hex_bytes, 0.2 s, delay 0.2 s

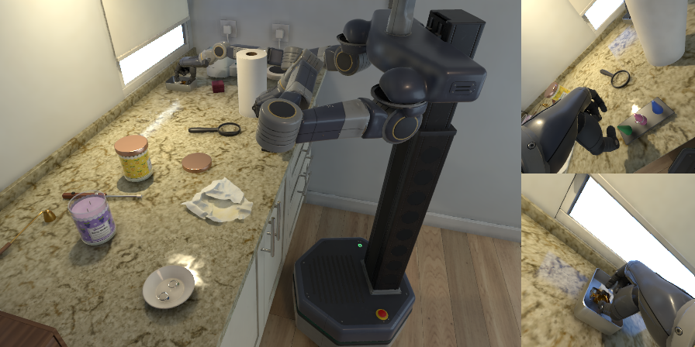R -349 643 1529, -40 91 9, -89 -41 20, 16, tips 15 25 124, 15 68 125, 6 44 74, -10 40 66, -21 39 59. L 24 574 1034, -1 100 0, 93 1 -36, 18, tips 17 -24 107, 17 -70 107, 6 -43 74, -10 -41 65, -21 -40 59. Base. Camera 678, 0 61 80, 100 1 0

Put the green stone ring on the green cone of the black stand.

7DB80D69D800800800D548008008008008008008008008008008008008008008005B279D7F68057EC62DD1B800800800800800800800800800800800800800800800800800800
